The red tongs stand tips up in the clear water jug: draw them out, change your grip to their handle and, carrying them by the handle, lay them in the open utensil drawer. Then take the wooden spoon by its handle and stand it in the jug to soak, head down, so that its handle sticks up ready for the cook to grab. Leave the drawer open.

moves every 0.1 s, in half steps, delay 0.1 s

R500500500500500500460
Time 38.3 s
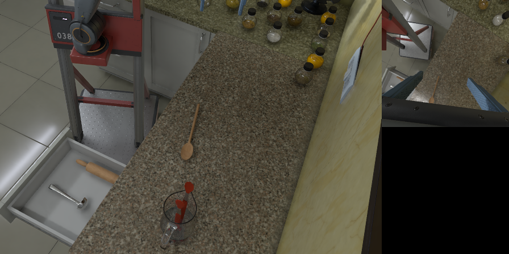C554 R543678509501600501600499494128e444632534

R496502488498498498460
R488504468494494496460
R476506440490488494500
R468510416486484492460
R462512398482480492460
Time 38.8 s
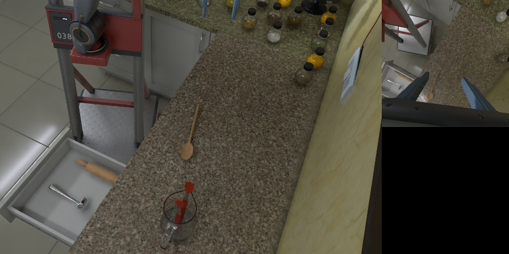C554 R540679501504600496600496500083e440631534

R460514394480480490465
R460514392480480490500
R460512392480478490500
R462514392482478490500
R460514392482480490500
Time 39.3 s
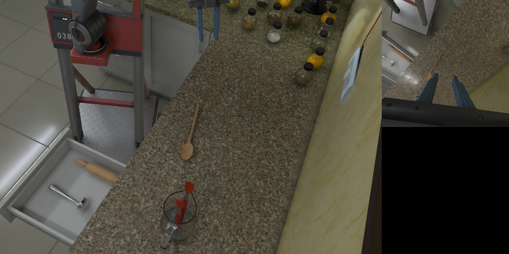C554 R530683473515597482597488520041e428628534

R460512394480480490500
R462512394480480490500
R462512394480480490500
R462516392480480490500
R462514394482480490500
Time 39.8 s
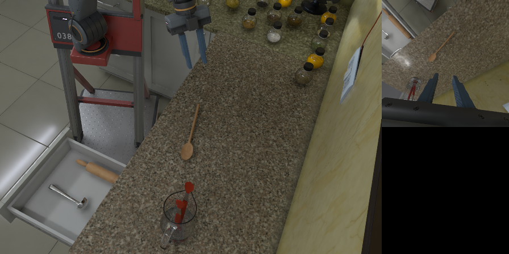C554 R521686445529591471590484540041e420627534

R462512394482482490500
R464514394482482490500
R462514396480480490500
R462516394482480490500
R462514396482482490500
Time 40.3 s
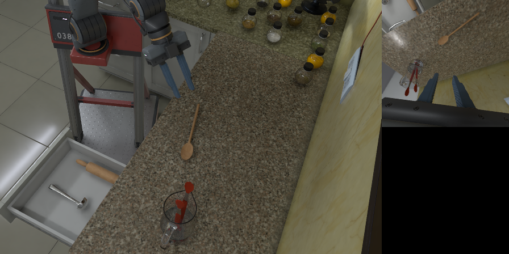C554 R511690417543582463580484558041e419628530

R464514396482482490500
R464514398482482490500
R462514396482482490500
R462514396482482490500
R462516396482482490500
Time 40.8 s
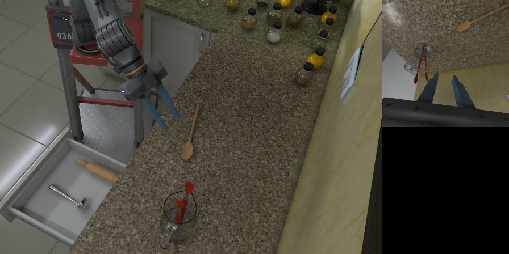C554 R502693390557572460568487573041e421630517

R464516398482482492500
R464514398482482492500
R464516398482482490500
R470520398482482490500
R482522404482482490500
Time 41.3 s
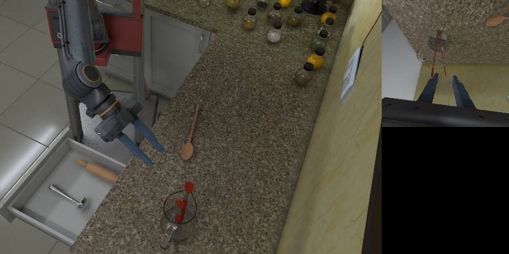C554 R493698363569561461553494584041e421639495

R500524422486484492500
R516524450490490494500
R522516478494496496500
R512506492
hold
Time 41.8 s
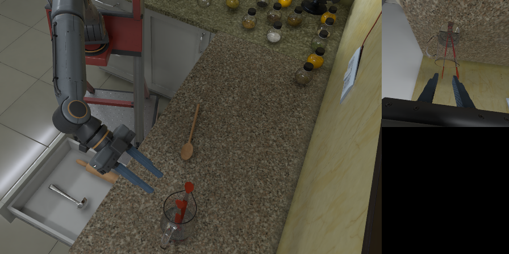C554 R494703348576553463544499590041e422650477

hold
R502500500
R514508488500498500500
R528518474500496500500
R542530464500496500500
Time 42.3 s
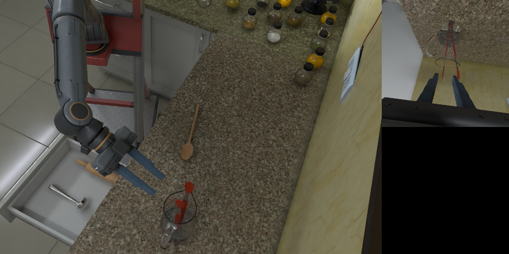C554 R497705346577553464543499590041e423653474

R550532464500496500500
R554536468
R550534474
R544528480
R534524484
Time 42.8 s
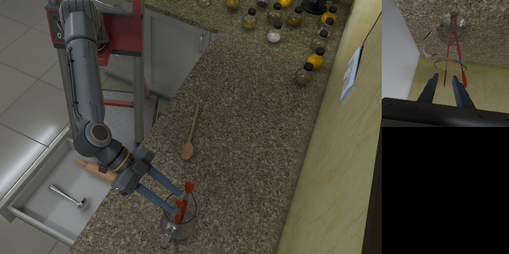C554 R509713339577554466541499591041e429663465

R520514492
hold
hold
R500500500500500500460
hold
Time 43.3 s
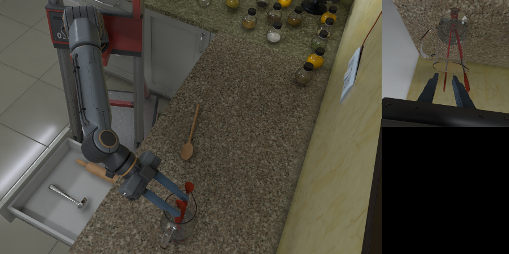C554 R513715337577553465542499591041e431666463

hold
hold
hold
hold
hold
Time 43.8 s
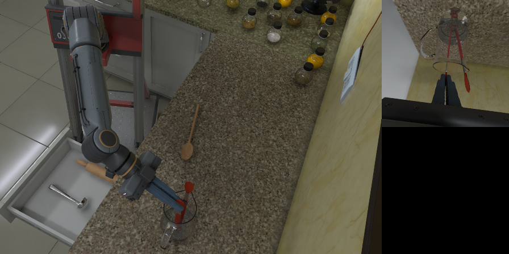C554 R513715337577553465542499591004e431666463

hold
R498478498
R498454496500498498500
R496424494498498494500
R496404494496496492500
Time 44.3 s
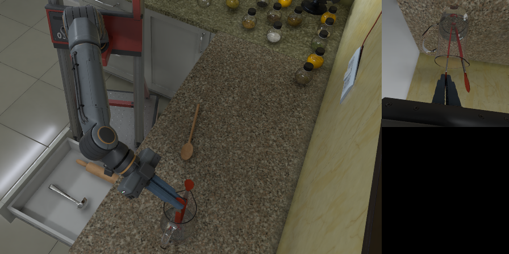C554 R512709337578553466541499591004e431666463

R492388502494494490500
R488386510492492490500
R484388518488492488500
R480388522486492488500
R478392526488492488500
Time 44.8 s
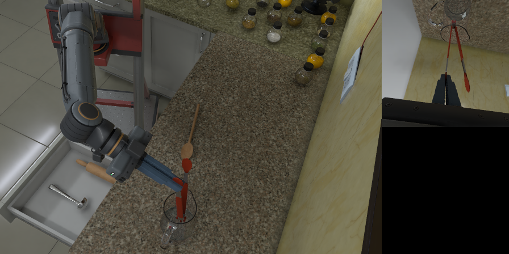C554 R509681339584543467536502593004e428664464

R478400528488490488500
R482422522490492490500
R486448514492494494500
R496474508
R498488504
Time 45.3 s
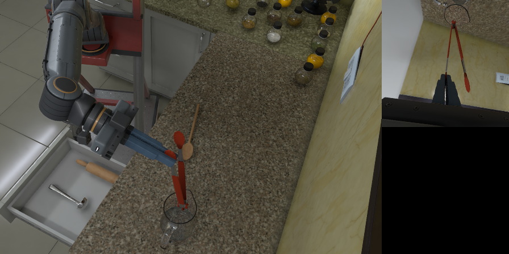C554 R505661344589534470530508595004e423659467

hold
hold
R494494512498498506500
R490490526498496514500
R488488542496492524500
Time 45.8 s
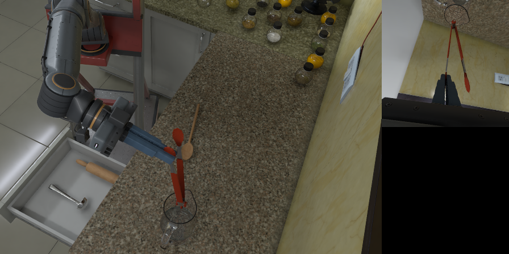C554 R503659347588538470528510595004e423658469

R490496548496488530500
R494508550496486534500
R500524546496486536500
R508538542494486538500
R510544540494486538500
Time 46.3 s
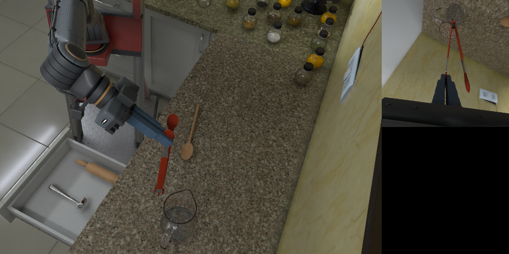C554 R502662358577559476514520597004e425656471

R514554538494486538500
R514562538494486536500
R516568538494486536500
R516572536496486538500
R518578534496486538500
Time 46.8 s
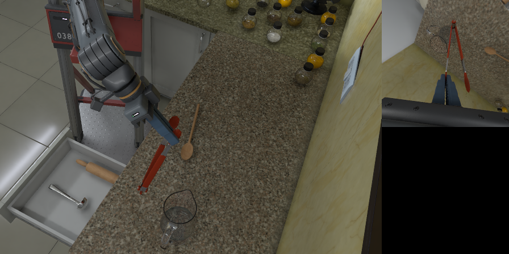C554 R506678368556580480494528596004e432654476

R516584534494486538500
R514586534494488538500
R514590532494488538500
R514596532494486536500
R512598532494486536500
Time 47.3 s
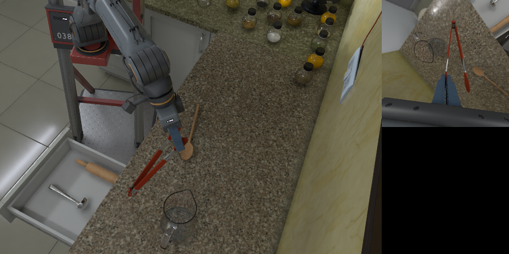C554 R510701376528594480473527592004e441652481

R510600532496486538500
R510602530496488538500
R508606528494488538500
R504606528494486536500
R502608528494486536500
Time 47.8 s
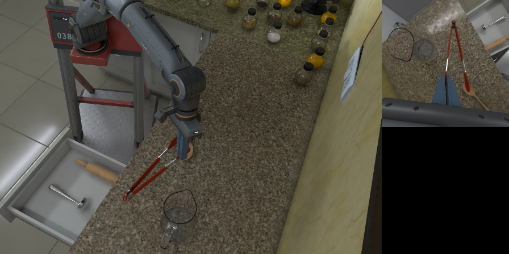C554 R512728384499597477454520587004e451654485

R500608526494488536500
R498606526494488536500
R496606524494488536500
R496602522494488534500
R494594518496488530500
